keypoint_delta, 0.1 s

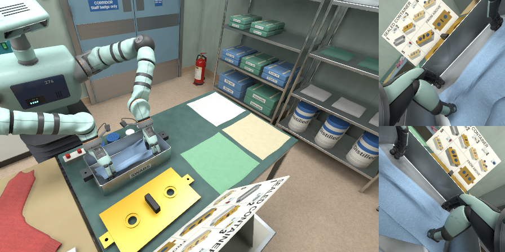R -271 656 477, 1 100 0, 65 -1 -76, 49, tips 13 10 104, 17 71 105, 3 71 105. L -122 656 588, 1 100 -1, -65 1 76, 49, tips 13 -9 104, 18 -70 105, 3 -71 105. Base. Camera 1517, 4 65 76, 100 -6 0

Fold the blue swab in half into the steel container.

R500503501497499503503499496t500496500i500500499m500501500 L500503501498500502504499495t500502500i500500500m500500500 B500500500
